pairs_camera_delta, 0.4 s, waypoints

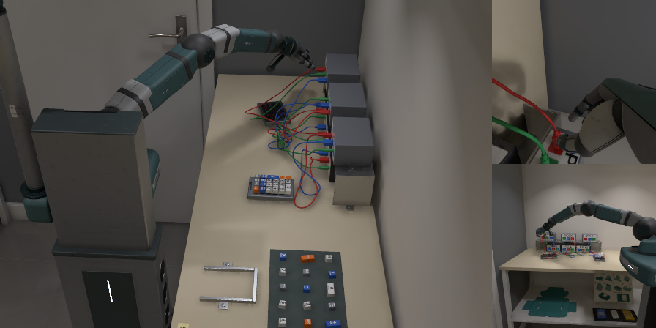R 229 -358 2177, 76 48 44, -6 -61 79, 14, tips 15 27 124, 15 67 125, 7 44 74. Base. Camera 1184, 0 -80 -60

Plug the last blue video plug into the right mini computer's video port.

position x=+9 y=+14 z=+12 rotation rx=+0.0 ry=+0.3 rz=+0.2 thumb thumb_x=+0 thumb_y=+0 thumb_z=+0 index index_x=+0 index_y=+0 index_z=+0 middle middle_x=+0 middle_y=+0 middle_z=+0 | base forward=+0 left=+0 turn_left=+0.0
